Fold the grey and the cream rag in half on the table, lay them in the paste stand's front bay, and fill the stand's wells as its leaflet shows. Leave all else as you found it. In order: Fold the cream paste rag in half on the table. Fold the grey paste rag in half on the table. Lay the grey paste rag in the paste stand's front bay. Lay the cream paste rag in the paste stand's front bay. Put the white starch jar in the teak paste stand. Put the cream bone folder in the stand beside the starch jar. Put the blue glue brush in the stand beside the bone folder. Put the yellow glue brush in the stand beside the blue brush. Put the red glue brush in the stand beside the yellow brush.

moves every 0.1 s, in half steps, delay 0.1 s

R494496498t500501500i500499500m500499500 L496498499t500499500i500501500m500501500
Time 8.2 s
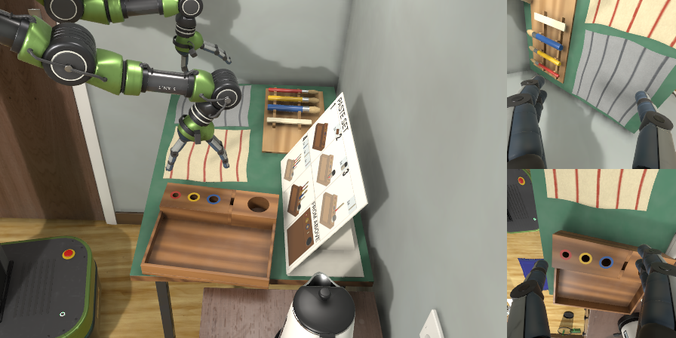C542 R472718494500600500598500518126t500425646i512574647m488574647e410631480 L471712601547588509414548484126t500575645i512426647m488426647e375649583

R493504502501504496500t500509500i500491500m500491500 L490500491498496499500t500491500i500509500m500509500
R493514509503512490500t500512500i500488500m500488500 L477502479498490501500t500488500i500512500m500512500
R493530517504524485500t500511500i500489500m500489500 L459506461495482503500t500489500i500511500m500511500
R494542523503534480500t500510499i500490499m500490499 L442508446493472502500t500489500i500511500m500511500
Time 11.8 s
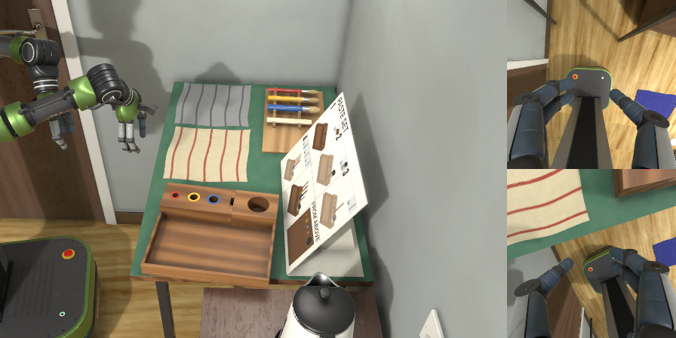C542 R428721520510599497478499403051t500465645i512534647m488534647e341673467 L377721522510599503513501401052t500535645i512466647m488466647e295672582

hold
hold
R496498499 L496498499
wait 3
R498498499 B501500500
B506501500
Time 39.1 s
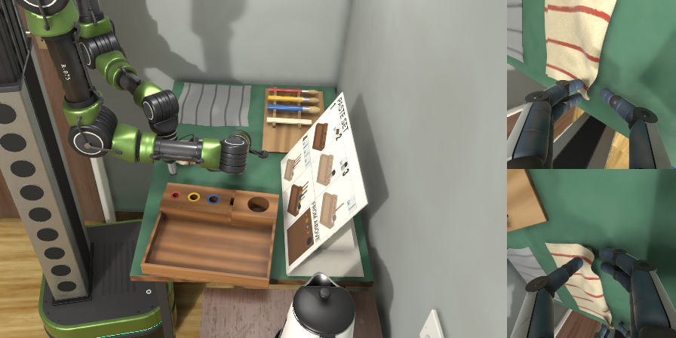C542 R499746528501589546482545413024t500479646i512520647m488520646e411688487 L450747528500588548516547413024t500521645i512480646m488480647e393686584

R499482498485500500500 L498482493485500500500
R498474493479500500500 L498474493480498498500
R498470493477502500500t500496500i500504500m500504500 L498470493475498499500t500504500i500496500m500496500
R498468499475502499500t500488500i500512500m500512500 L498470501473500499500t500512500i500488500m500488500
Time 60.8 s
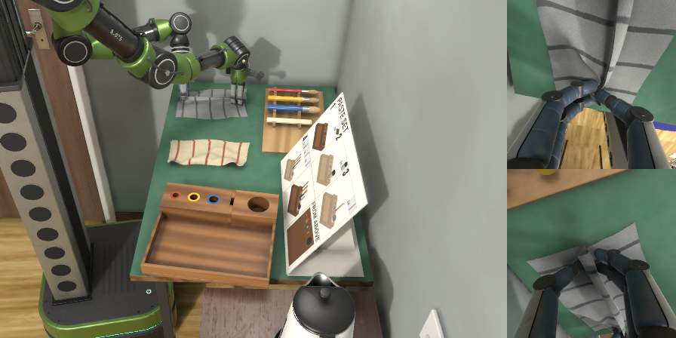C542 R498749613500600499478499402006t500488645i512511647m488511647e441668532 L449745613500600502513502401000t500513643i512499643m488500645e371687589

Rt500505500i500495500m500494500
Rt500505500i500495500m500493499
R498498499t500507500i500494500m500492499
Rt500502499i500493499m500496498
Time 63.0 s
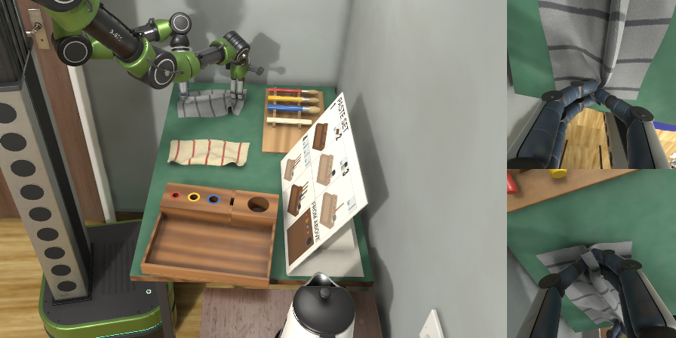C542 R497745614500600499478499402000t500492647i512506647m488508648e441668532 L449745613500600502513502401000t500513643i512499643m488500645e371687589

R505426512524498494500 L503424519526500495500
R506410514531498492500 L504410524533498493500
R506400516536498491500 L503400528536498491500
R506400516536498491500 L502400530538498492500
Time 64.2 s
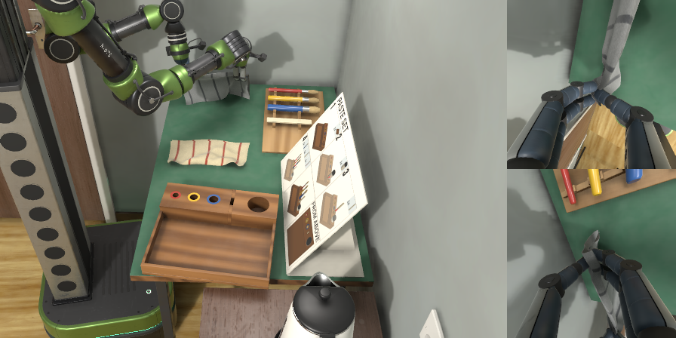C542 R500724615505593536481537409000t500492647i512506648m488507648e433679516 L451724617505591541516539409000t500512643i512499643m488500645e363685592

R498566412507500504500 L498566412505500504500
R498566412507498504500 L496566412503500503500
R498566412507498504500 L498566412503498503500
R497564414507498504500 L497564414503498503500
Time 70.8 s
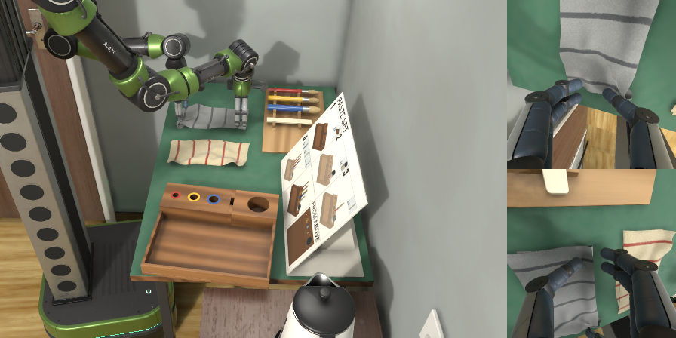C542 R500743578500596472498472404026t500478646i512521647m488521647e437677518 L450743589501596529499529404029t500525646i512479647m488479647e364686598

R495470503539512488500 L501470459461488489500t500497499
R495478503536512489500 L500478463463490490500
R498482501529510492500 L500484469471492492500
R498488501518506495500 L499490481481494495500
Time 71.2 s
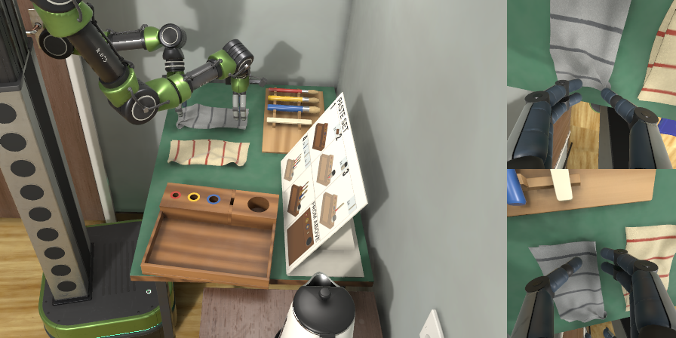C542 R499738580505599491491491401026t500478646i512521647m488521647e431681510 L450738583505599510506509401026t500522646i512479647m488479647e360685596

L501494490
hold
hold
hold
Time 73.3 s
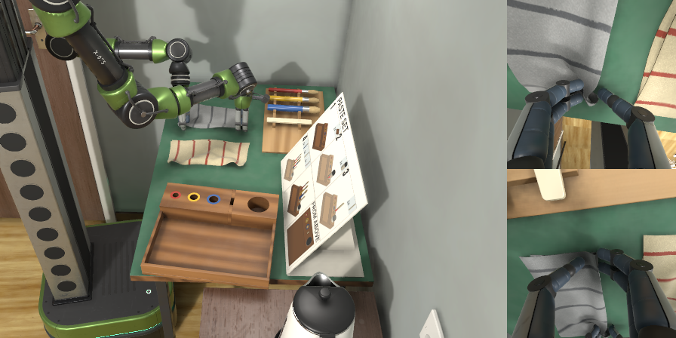C542 R501749579501600502492502400017t500481646i512515647m488516647e432682508 L453749579500600503507503400019t500517645i512480646m488481646e365686596

Ri500494500m500495500 Lt500495500
Ri500494500m500495500 Lt500495500
Ri500494500m500495500 Lt500495500
Ri500493500m500494500 Lt500495500i500499500
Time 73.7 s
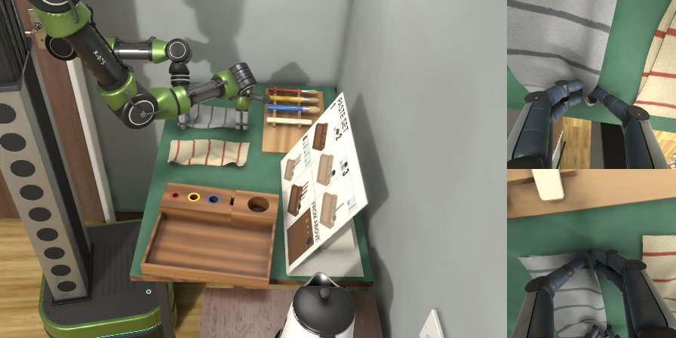C542 R501749578501600502492502400013t500479645i512509647m488510647e432682508 L453749578501600503507503400015t500511645i512479646m488479646e365686596

Ri500493499m500494500 Lt500495500
Ri500492499m500494500 Lt500495500
Ri500496498m500499499 Lt500495500i500499501
Rt500510497i500490495m500493496 Lt500499500
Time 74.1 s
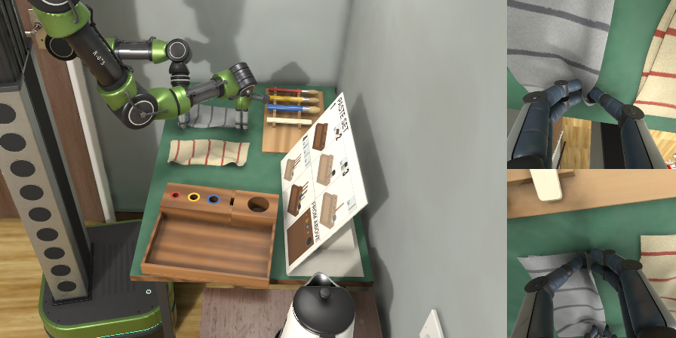C542 R501749578501600502492502400011t500478646i512507648m488504647e432682508 L453749578501600503507503400010t500505645i512478646m488479646e365686596

Rt500519493i500483492m500487493 Lt500492496i500506499m500508498
Rt500524490i500480490m500483491 Lt500485491i500513497m500515496
Lt500480487i500518495m500519494
hold
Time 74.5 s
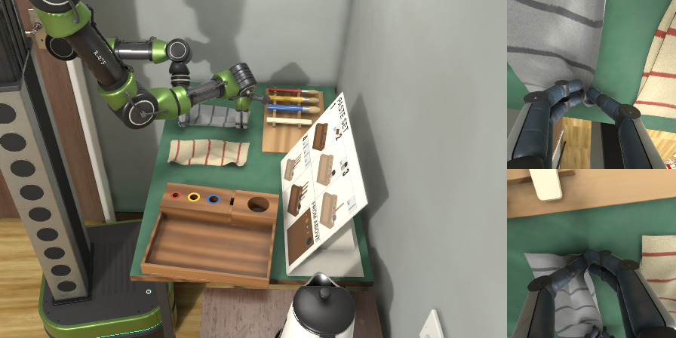C542 R501750578501600501492502400000t500486643i512500645m488501645e432682508 L453750578500600503506503400000t500498643i512481645m488482645e365686596

Lt500485490
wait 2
R498498499 L499496498
R498488499 L500488500
R498476499 L500476500
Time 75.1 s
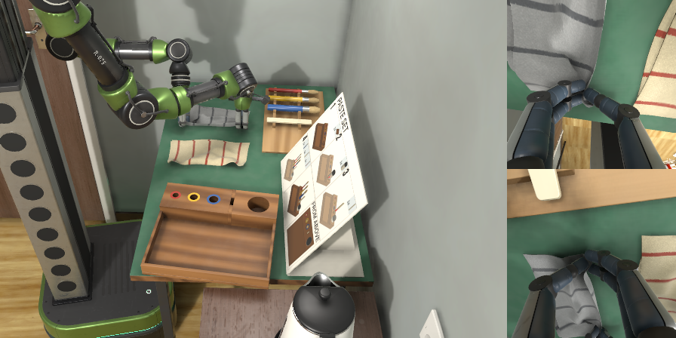C542 R501750578500600501492501400000t500487642i512499645m488500645e432682508 L453749578500600503506503400000t500498642i512483645m488483645e365686596

R498464499m500486493 L500466500
R496468499 L496472499m500515494
L496482499
hold
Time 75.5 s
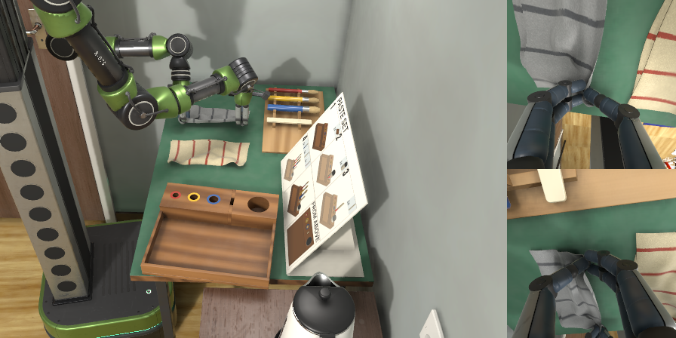C542 R501745578501600501492501400000t500487642i512499645m488499645e431682507 L453745578500600502507502400000t500498642i512484645m488484645e365686596

Ri500486493
hold
Rt500516493m500486492
R499486498i500486492 L499486498501500498500
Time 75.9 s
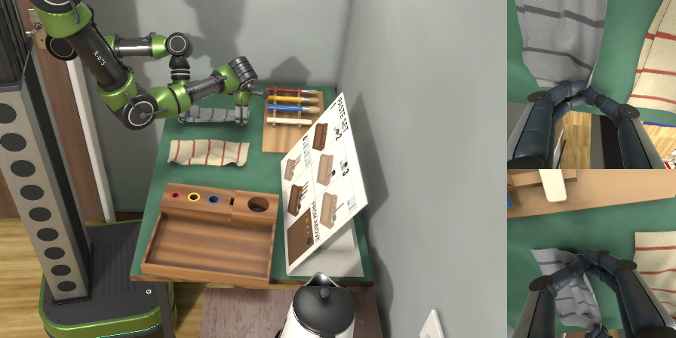C542 R501745578500600501492501400000t500487642i512498645m488499645e431682507 L453745579500600502507502400000t500498642i512484645m488484645e365686596

R500464494502504499500 L500464494503498497500
R502436492504508495500 L500438492506496493500
R503412488504512493500 L501414488507494491500
R505398483507514491500 L503400482508492492500
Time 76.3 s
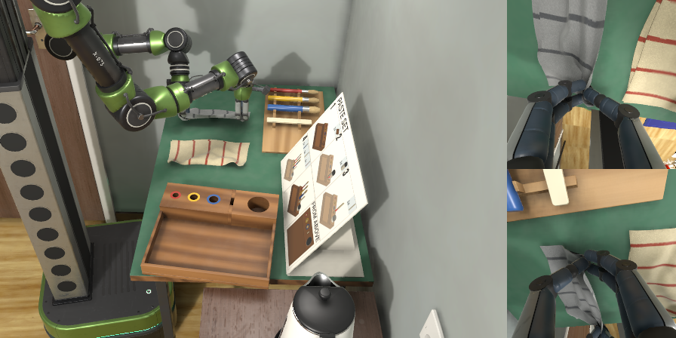C542 R501740577501600502491502400000t500487643i512498645m488499645e430682506 L453740578502600503507503400000t500498642i512484645m488484645e364686596

R507392475508514494500 L507394475510492493500
R514398458510512494500 L513400460512492493500
R524406442512510495500 L522408444514494494500i500513495
R532422424515508498500 L529422425516496496500
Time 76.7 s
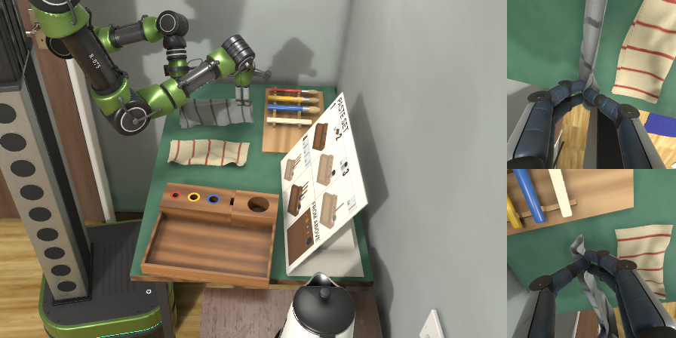C542 R503722573506600507483508402000t500487643i512498645m488499645e427684503 L455722574507599510512509401000t500497642i512484645m488484645e366686598

R539438407516506500500 L536436408517496499500
R544452396518504503500 L540450395518498501500
R546462388518502503500 L544460388518498503500
R546466386518502503500 L544466386518500503500
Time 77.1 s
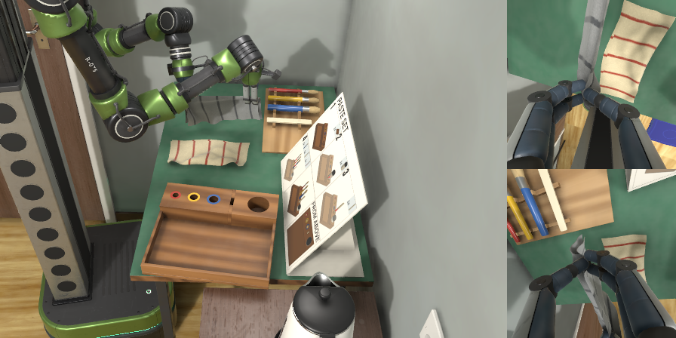C542 R509712561507599515480516403000t500487643i512498645m488499645e427684498 L460713562507598519514518403000t500497642i512484645m488484645e379688598

R546470386518500503500 L544468388516500502500
R541472397518500503500 L539472399514500502500
R534478414514500502500 L530476417512500501500
R525484441510500501500 L521484441508500502500
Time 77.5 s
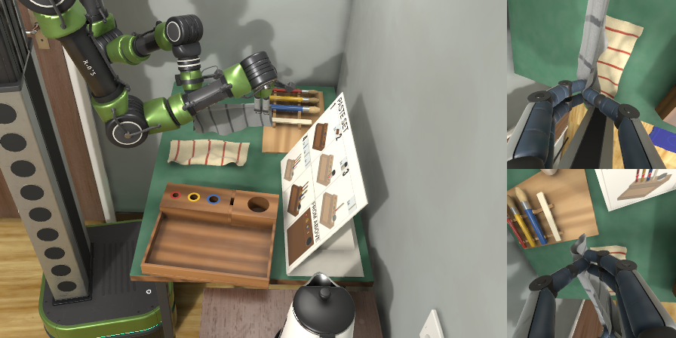C542 R517707541505596526479526406000t500487643i512498645m488499645e430684493 L469707542505595529514528405000t500497642i512484645m488484645e397686587

R513490468 L509490467
hold
hold
hold
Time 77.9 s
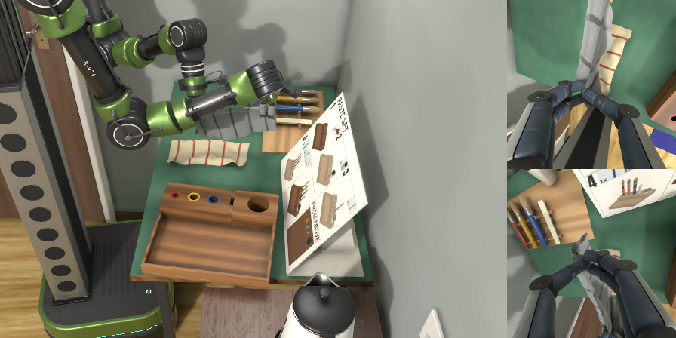C542 R519706535504595529479530407000t500487643i512498645m488499645e432684491 L471706536505595532514531406000t500497642i512484645m488484645e403685581

hold
B500498500
B498491498
B494481496
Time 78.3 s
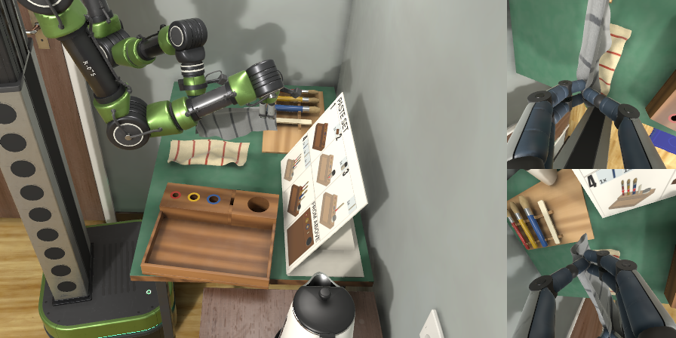C542 R519706535504596529479529407000t500487643i512498645m488499645e432684491 L471706536505595532513531406000t500497642i512484645m488484645e403685581

B490469494
B487459493
B485450491
B484445489
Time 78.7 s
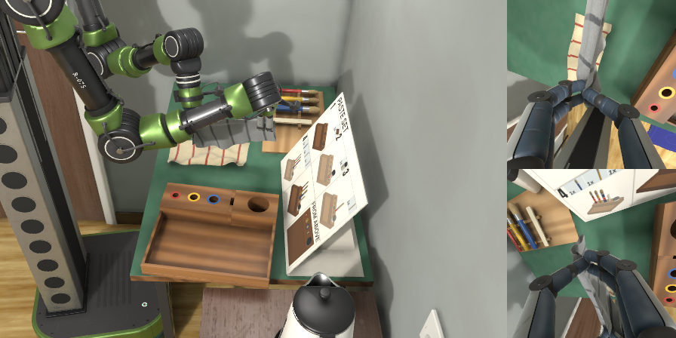C542 R518705521505596529478529407000t500487643i512498645m488499645e429684477 L469706523505595531512530405000t500497642i512484645m488484645e402685568

B483442489
B482441489
B482443489
R498498501 B484447490
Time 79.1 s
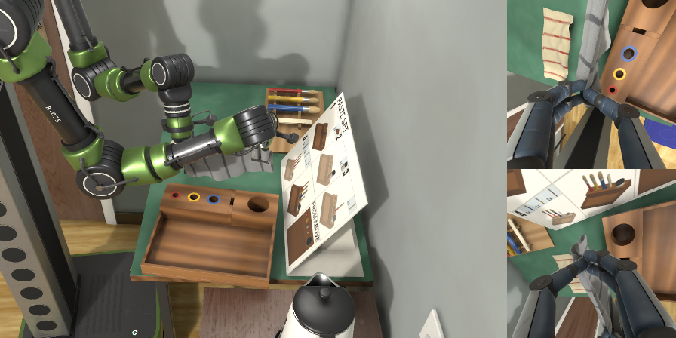C542 R515706489506596529475529408000t500487643i512498645m488499645e425684449 L466706493506595532509531405000t500497642i512484645m488484645e400685541

B486453491
B488461492
L500500506500500500500 B491471494
B495482497
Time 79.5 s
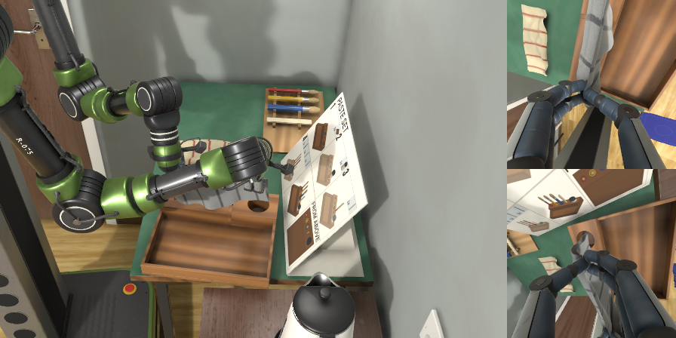C542 R511706463507595529472530409000t500487643i512498645m488499645e420684426 L462706468507595532506531405000t500497642i512484645m488484645e398685519

hold
L498498508
hold
hold
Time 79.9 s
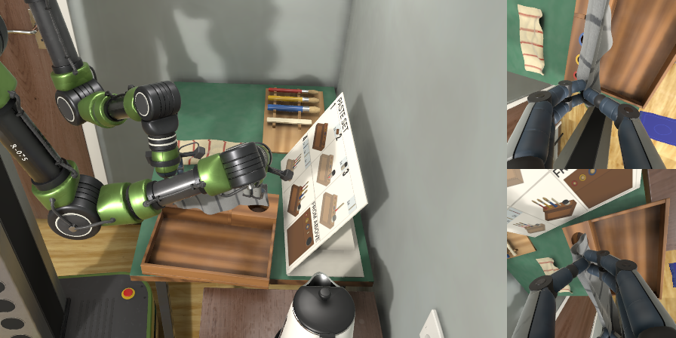C542 R510706458507596529472529409000t500487643i512498645m488499645e419684422 L462706464507595531505531405000t500497642i512484645m488484645e398685514

hold
hold
hold
hold
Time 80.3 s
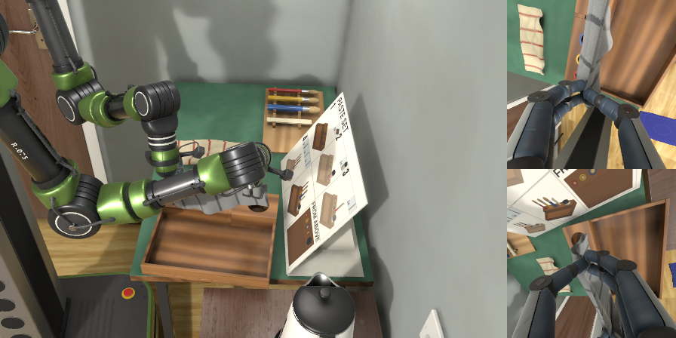C542 R510706458507596529472530409000t500487643i512498645m488499645e419684422 L462705463507595532506531405000t500497642i512484645m488484645e398685514

hold
hold
hold
hold
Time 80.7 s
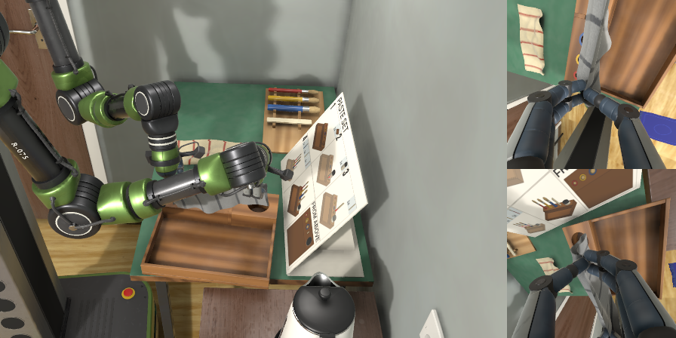C542 R510706458507596529472529409000t500487643i512498645m488499645e419684422 L462706464507595532506531405000t500497642i512484645m488484645e398685514

hold
hold
hold
R496512499508500500500 L498514499508500500500
R497528497516500502500 L497532497514498502500
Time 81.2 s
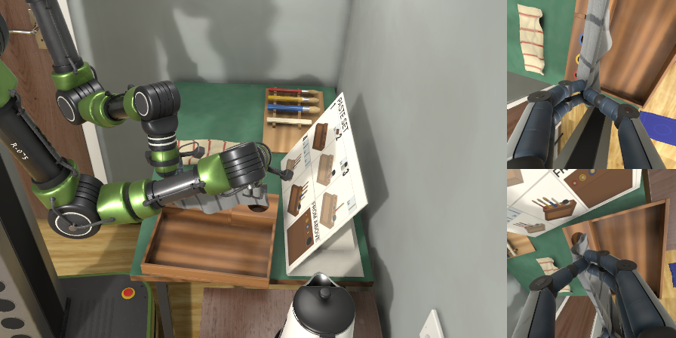C542 R510706458507596529472529409000t500487643i512498645m488499645e419684422 L462705463507595532506531405000t500497642i512484645m488484645e398685514

R495546496522500502500 L496550499520498502500
R498558501522500502500 L497562503522498502500
R497564510521500500500 L499566512520498502500
R498568514515500498500 L500568515515500500500
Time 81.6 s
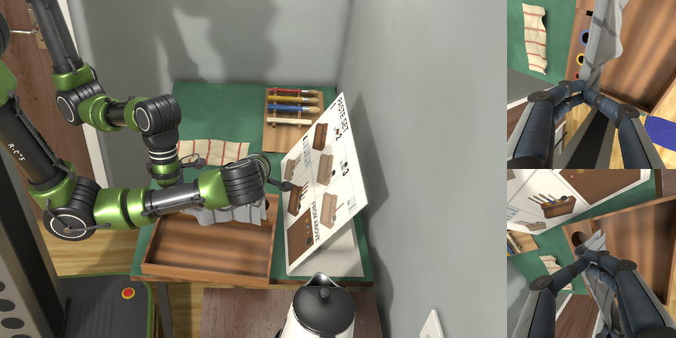C542 R510710458506593537471537411000t500487643i512498645m488499645e417684420 L461711463506592539506539408000t500497642i512484645m488484645e398684513

R498570501509500498500 L498568499
R495570480502500499500 L493568479501500498500
R492566456496500501500 L490568456494500500500
R490564441489500501500 L490564441489500501500
